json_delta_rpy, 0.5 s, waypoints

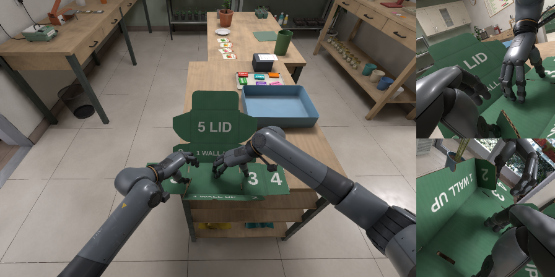R 511 -89 796, -2 4 -100, 2 100 4, 96, tips 17 -14 122, 29 105 124, 6 108 124, -18 107 121. L 488 63 847, 18 -43 -88, -83 41 -37, 45, tips 17 -16 124, 26 -77 125, 6 -78 124, -15 -78 121. Base. Head 0 49. Camera 125 0 1439, 66 0 -75, 0 -100 0

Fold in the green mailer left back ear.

{"right": {"position": {"x": -0.6, "y": -1.0, "z": -12.1}, "rotation": {"roll": 0.0, "pitch": 0.8, "yaw": 0.1}, "grip": 0.91, "thumb": {"thumb_x": -1.0, "thumb_y": 8.1, "thumb_z": 2.0}, "index": {"index_x": 0.2, "index_y": 1.3, "index_z": -0.2}, "middle": {"middle_x": 0.0, "middle_y": -0.9, "middle_z": 2.0}, "ring": {"ring_x": -0.1, "ring_y": 0.7, "ring_z": -0.4}}, "left": {"position": {"x": 27.8, "y": 74.0, "z": 9.4}, "rotation": {"roll": 0.0, "pitch": 0.1, "yaw": 0.0}, "grip": 0.58, "thumb": {"thumb_x": -1.1, "thumb_y": 5.6, "thumb_z": -0.5}, "index": {"index_x": 0.1, "index_y": -5.9, "index_z": 0.0}, "middle": {"middle_x": 0.0, "middle_y": -5.8, "middle_z": 0.0}, "ring": {"ring_x": 0.0, "ring_y": -5.6, "ring_z": 0.0}}}
